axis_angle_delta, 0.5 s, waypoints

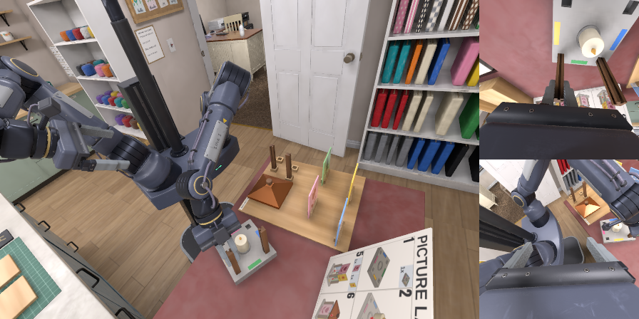R 255 -240 402, -10 74 -66, 94 -15 -31, 110. L 541 -180 116, 44 -10 -89, 23 97 0, 15. Base. Camera 815 -276 663, -63 45 -63, 69 70 -18

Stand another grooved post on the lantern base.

right position: 0.0 0.0 0.0
left position: 0.0 0.0 0.1; rotation: -0.32 -0.72 -0.61 0.8; gripper: 3.3
base: 0.0 0.0 0.0
